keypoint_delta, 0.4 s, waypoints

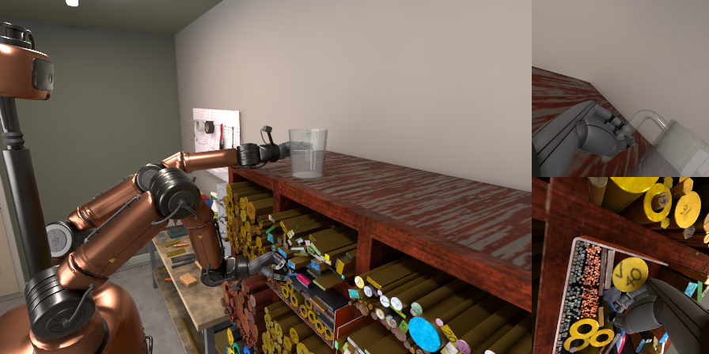R 64 488 763, 84 34 -42, 54 -55 64, 1, tips 13 31 104, 19 44 105, 6 46 105, -8 34 53. L 148 152 1018, 97 -5 -23, -23 -2 -97, 4, tips 12 -29 105, 17 -46 105, 3 -46 105, -10 -46 103. Camera 874, 0 25 97, 100 0 0

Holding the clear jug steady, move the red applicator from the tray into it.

R500499501502499503497503498t501509497i500497499m499495498r500500497 L500500500500500505498500496t501486495i500506498m500504498r500502499
